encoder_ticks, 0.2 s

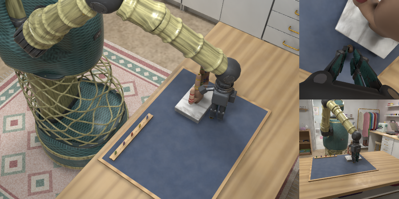R joints 137 8 18 94 -25 -48 22, 799 -130 48, 1 0 -100, -6 100 0, 19. Torso joints 467. Camera 912 -982 1168, -26 56 -79, 90 43 1
3611,2134,2256,3121,1767,1505,2299,19,467

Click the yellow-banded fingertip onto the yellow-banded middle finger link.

3611,2134,2256,3120,1767,1504,2299,0,466
